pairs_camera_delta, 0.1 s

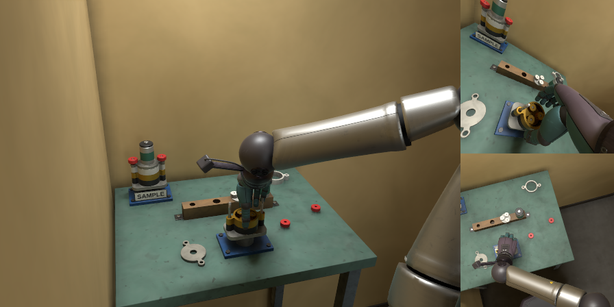R 34 137 859, -3 90 43, 1 -43 90, 65, tips 15 7 124, 21 87 125, 4 87 126, -12 87 122, -27 89 109. Base. Camera 585, 2 -90 -43

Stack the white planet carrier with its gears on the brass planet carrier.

position x=+1 y=-21 z=-8 grip=-1 thumb thumb_x=+0 thumb_y=+0 thumb_z=+0 index index_x=+0 index_y=+0 index_z=+0 middle middle_x=+0 middle_y=+0 middle_z=+0 ring ring_x=+0 ring_y=+0 ring_z=+0 little little_x=+0 little_y=+0 little_z=+0 | base forward=+0 left=+0 turn_left=+0.0
